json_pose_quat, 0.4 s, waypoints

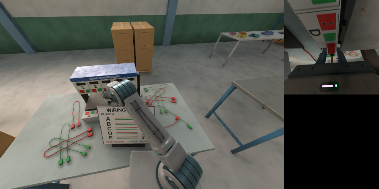R 541 279 92, 11 -62 -77, 98 18 0, 34. Base. Camera 6 151 765, 71 1 -70, 1 -100 0
{"arm": {"position": [0.541, 0.279, 0.092], "rotation": [0.258, 0.605, 0.722, -0.216], "gripper": 0.034}, "base": [0.000, 0.000, 0.000]}

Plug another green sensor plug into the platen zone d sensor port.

{"arm": {"position": [0.537, 0.300, 0.186]}}
